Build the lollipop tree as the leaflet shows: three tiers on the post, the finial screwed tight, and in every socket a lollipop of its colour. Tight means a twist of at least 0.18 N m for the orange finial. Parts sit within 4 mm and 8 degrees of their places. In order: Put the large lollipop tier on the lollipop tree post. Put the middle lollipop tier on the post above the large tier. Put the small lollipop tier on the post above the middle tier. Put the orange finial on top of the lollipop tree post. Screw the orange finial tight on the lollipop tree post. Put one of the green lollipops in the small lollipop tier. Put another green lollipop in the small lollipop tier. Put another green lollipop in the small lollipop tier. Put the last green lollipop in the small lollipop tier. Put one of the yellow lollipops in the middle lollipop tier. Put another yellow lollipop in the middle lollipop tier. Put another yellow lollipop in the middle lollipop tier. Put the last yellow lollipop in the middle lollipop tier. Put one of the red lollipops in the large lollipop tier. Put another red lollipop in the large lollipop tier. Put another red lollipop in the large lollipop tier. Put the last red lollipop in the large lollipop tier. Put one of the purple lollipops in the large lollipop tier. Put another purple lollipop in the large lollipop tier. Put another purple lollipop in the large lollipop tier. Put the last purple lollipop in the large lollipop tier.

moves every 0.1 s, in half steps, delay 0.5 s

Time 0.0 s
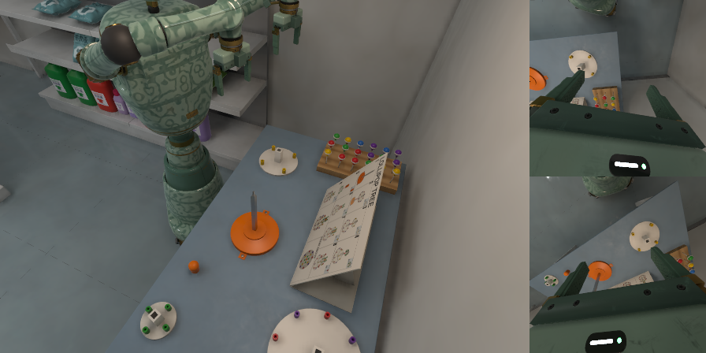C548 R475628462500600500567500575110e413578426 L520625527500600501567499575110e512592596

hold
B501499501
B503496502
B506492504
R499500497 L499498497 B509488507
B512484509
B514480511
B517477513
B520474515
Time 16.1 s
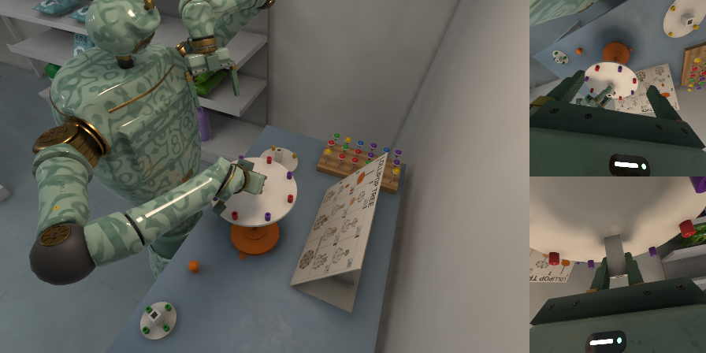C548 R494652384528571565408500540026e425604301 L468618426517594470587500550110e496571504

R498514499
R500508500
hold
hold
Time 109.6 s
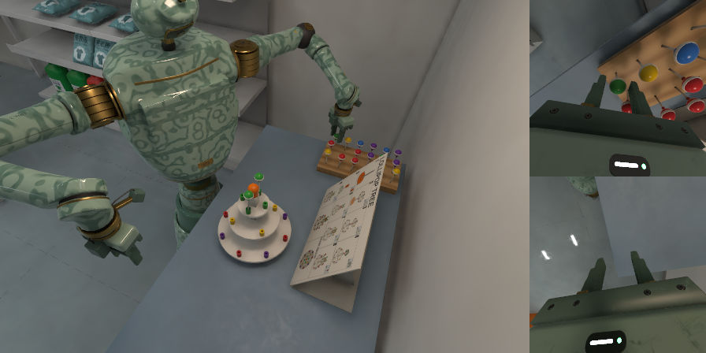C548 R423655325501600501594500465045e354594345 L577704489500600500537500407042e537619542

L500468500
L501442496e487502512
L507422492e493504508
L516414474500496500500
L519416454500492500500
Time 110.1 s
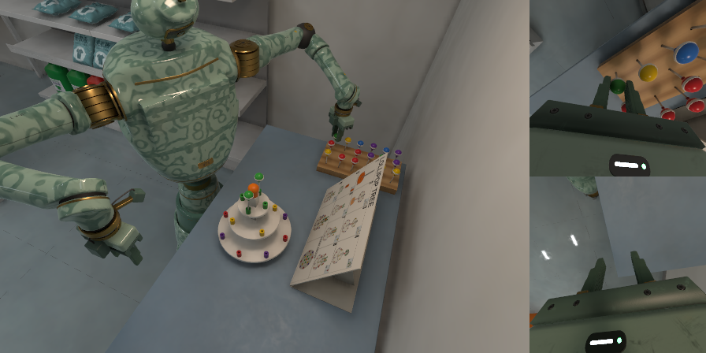C548 R423655325501600501594500465045e354594345 L577704489500600500536500407026e537619542

L507428439502482501500
L491440431502472501500
L478456432500466500500
L471470439500464500500
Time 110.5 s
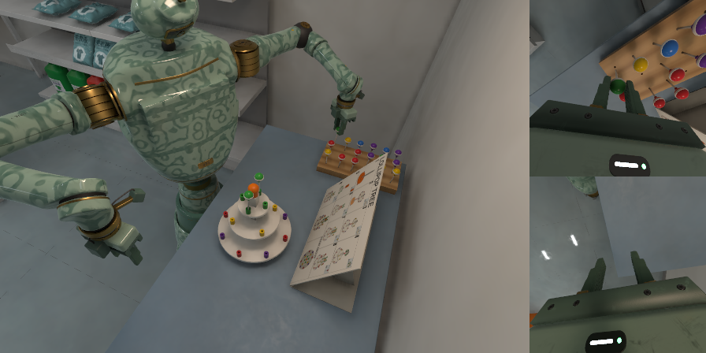C548 R423655325501600501594500465045e354594345 L577692488500600500537500407026e534619544

L465482443500464500500
L462488446500464500500
L461490448500464500500
L461490450500464500500
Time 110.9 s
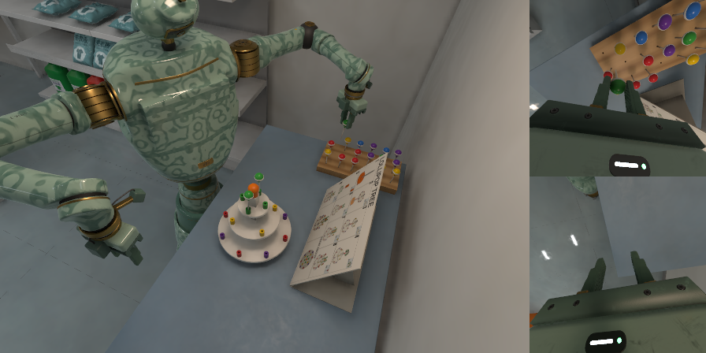C548 R423655325501600501594500465045e354594345 L579676475500600500549500413026e541616537

L459488449500464500500
L458484446500462500500
L456478444500464500500
L455472441500464500500
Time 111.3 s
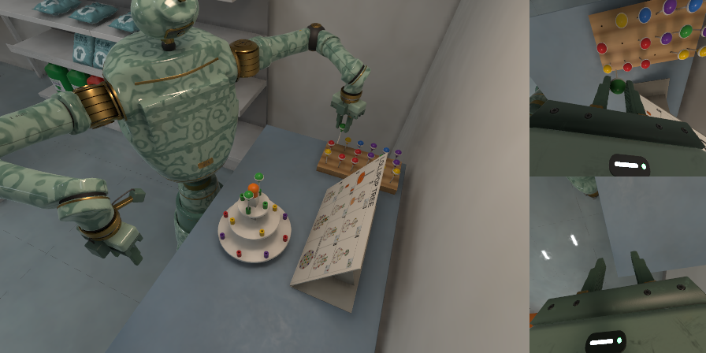C548 R423655325501600501594500465045e354594345 L572671462501600501571499430026e546615530

Re500500500 L455468441500464500500e524480440
L453466441500464500500e522472438
L452462438500464500500
L453458436500464500500
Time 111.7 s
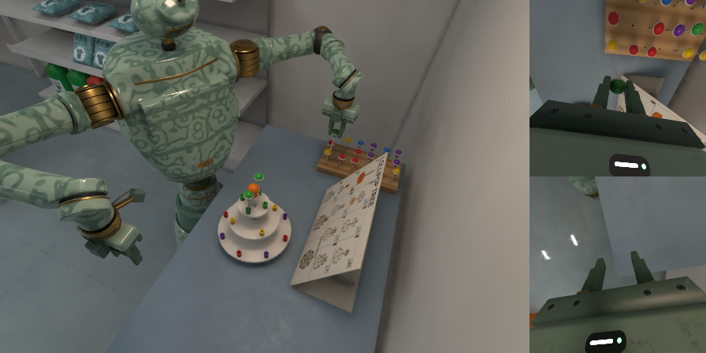C548 R423655325501600501594500465045e354594345 L563668450502600501588499452026e551615522

L453454436500464500500
L451454436502464501500
L449452435502464501500
L446452436500464500500
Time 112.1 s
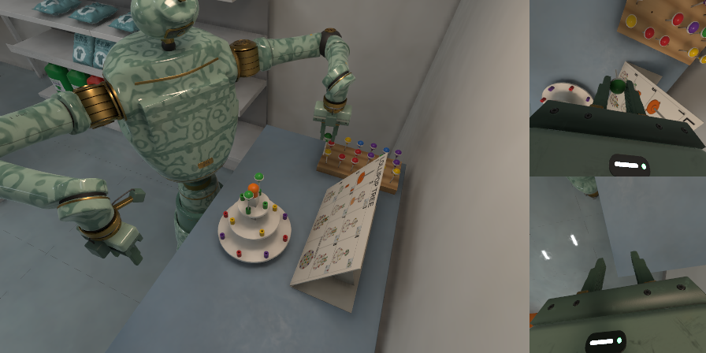C548 R423655325501600501594500465045e354594345 L553662437503600502597498478026e557611509

L444454437500464500500
L439454438499464502500
L432454440501464503500
L427454444502464501500
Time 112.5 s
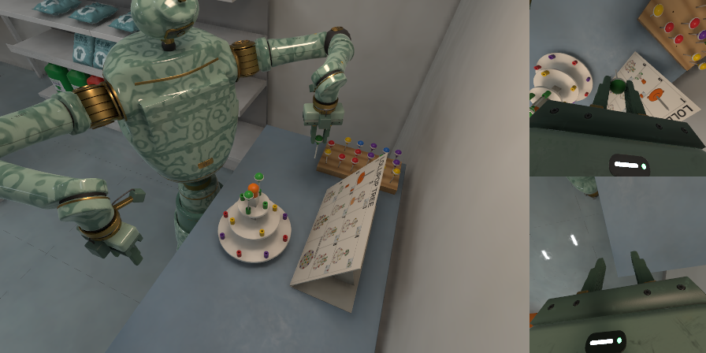C548 R423655325501600501594500465045e354594345 L543652423503600504600497505026e559603491

L420460450500466500500
L412464456500468500500
L406470460502468501500
L405478464501470503500
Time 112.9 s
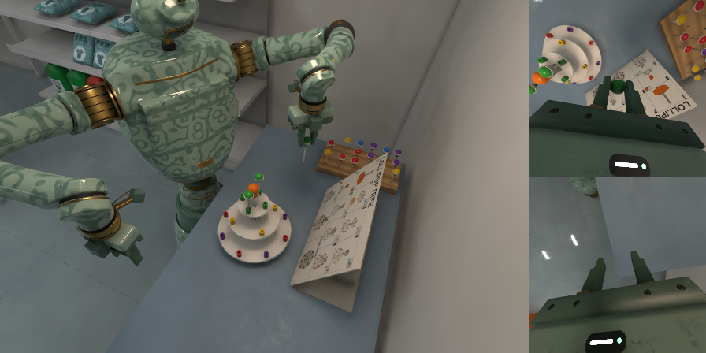C548 R423655325501600501594500465045e354594345 L530642408502600505594496533026e555591474

L406496466499472502500
L412516468500474500500
L429540472500480500500
L450560480499486502500
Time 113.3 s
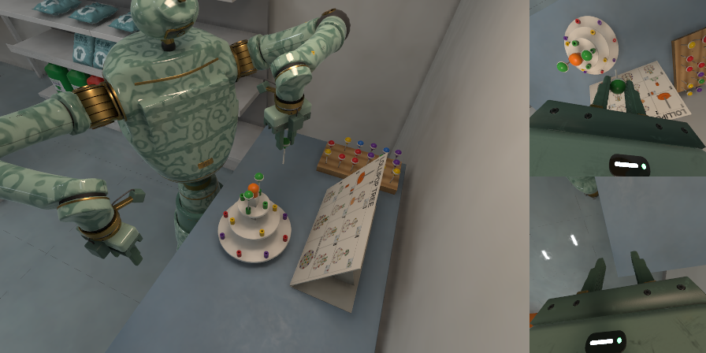C548 R423655325501600501594500465045e354594345 L513633396501600506582496556026e545578458

L474576489499492504500
L491584495e514550473
L498570499e516546480
L499544502
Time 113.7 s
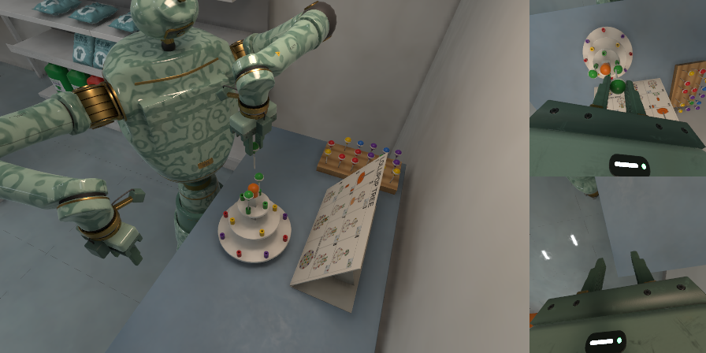C548 R423655325501600501594500465045e354594345 L495631389500600507570495572026e532571446

L499520502
hold
hold
hold
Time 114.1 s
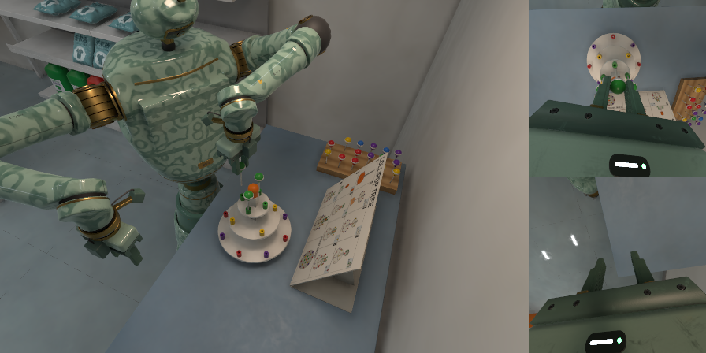C548 R423655325501600501594500465045e354594345 L485647385499600507562495578026e530578437

hold
hold
L499498504
hold
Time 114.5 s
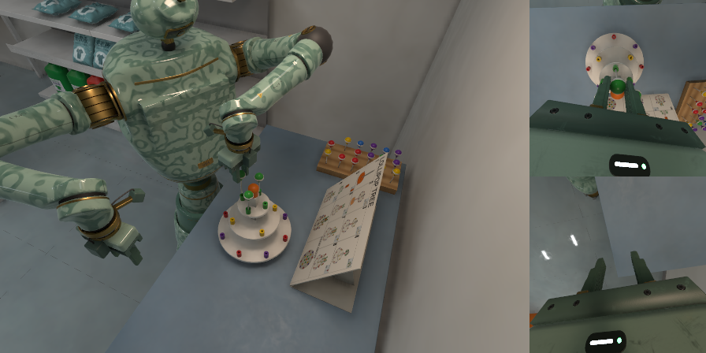C548 R423655325501600501594500465045e354594345 L485653385498600507563496578026e532582436

L499500502
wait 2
L500504500
L503510499501500498500
L503514499
L500516500
L500520500
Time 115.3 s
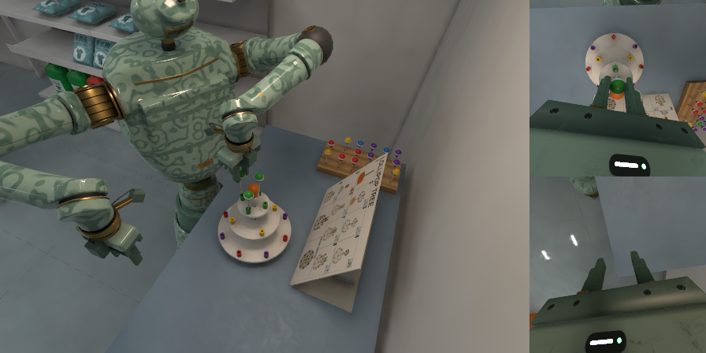C548 R423655325501600501594500465045e354594345 L485653385498600507563496578026e532582436

L500520500
L499516502
L499514502
hold
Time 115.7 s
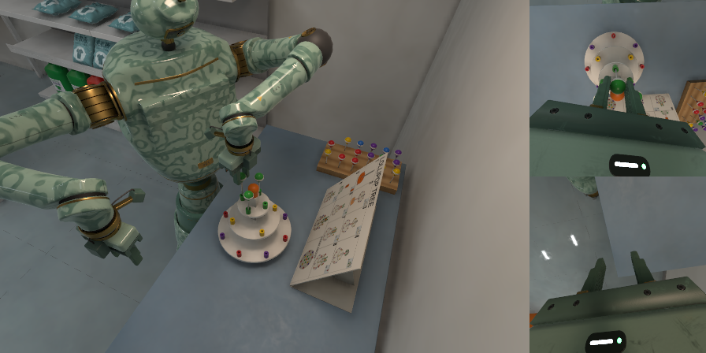C548 R423655325501600501594500465045e354594345 L486656385499600507563495578026e532583435

hold
hold
L500500500500500500515
hold
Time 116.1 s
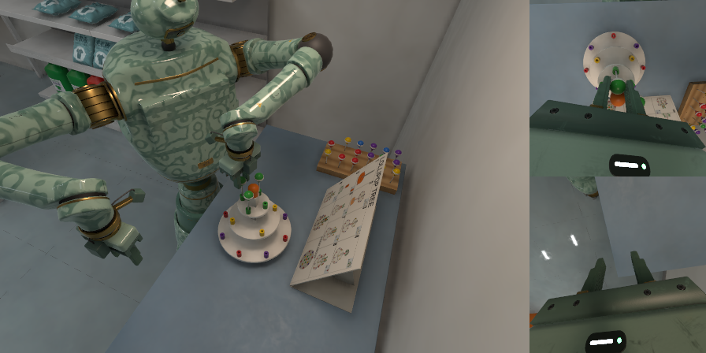C548 R423655325501600501594500465045e354594345 L486660385499600507563495578026e532585434

hold
hold
L499490502
L500474500
L504454501
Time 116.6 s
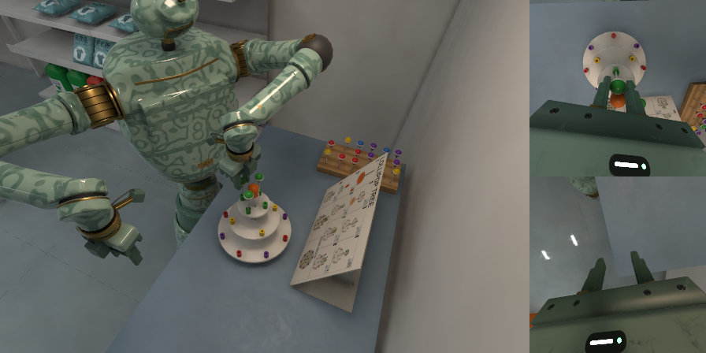C548 R423655325501600501594500465045e354594345 L486661385499600507563495578026e532586434

L510438508
L528436516500504500500
L549448524500510500500
L570466529500518500500
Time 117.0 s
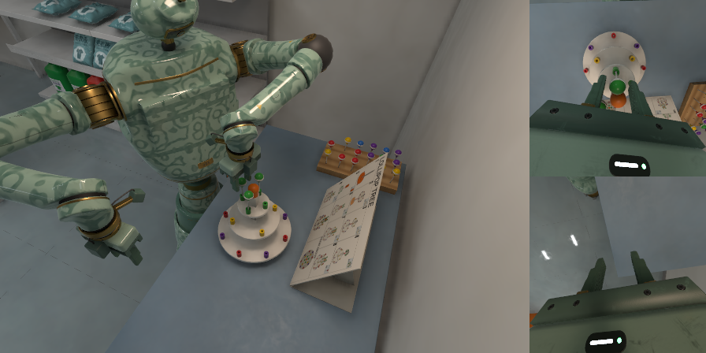C548 R423655325501600501594500465045e354594345 L486661385499600507563495578041e532585434

L588486532500528500500
L599500531498532499500
L602510530498534499500
L600516530499536497500
